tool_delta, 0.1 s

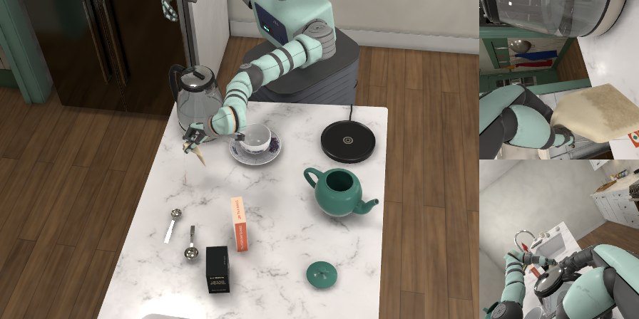R -244 1222 1728, 79 17 -59, -61 4 -79, 81, tips 13 -10 103, 18 89 104, 3 90 105. L -227 1387 1253, -56 74 -37, 54 -1 -84, 0, tips 12 -36 105, 13 -47 106, 5 -38 53. Camera 1540, -4 75 65, 100 5 0

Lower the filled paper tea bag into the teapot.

Lt501488496i502514495m500500500
